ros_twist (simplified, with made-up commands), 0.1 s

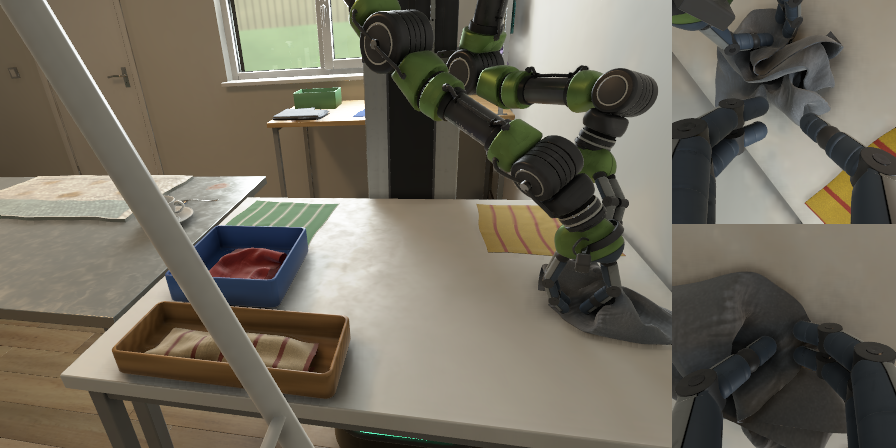R 442 284 17, 0 0 -100, -28 -96 0, 13, tips 0 -15 146, 12 16 146, -12 15 146. L 327 328 96, 55 0 -84, -70 -54 -46, 25, tips 0 22 145, 12 -21 146, -12 -21 146. Base. Camera 1071 42 451, -88 -21 -42, -19 98 -7

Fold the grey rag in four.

right_twist: {linear: {x: -0.011, y: -0.010, z: -0.008}, angular: {x: 0.00, y: 0.00, z: 0.00}}
right_gripper: {position: 0.005}
right_thumb: {thumb_x: 0.000, thumb_y: 0.016, thumb_z: 0.000}
right_index: {index_x: 0.000, index_y: -0.012, index_z: 0.001}
right_middle: {middle_x: 0.000, middle_y: -0.012, middle_z: 0.001}
left_twist: {linear: {x: 0.000, y: 0.000, z: 0.000}, angular: {x: 0.00, y: 0.00, z: 0.00}}
left_gripper: {position: 0.025}
left_thumb: {thumb_x: 0.000, thumb_y: 0.000, thumb_z: 0.000}
left_index: {index_x: 0.000, index_y: 0.000, index_z: 0.000}
left_middle: {middle_x: 0.000, middle_y: 0.000, middle_z: 0.000}
cmd_vel: {linear: {x: 0.000, y: 0.000}, angular: {z: 0.00}}
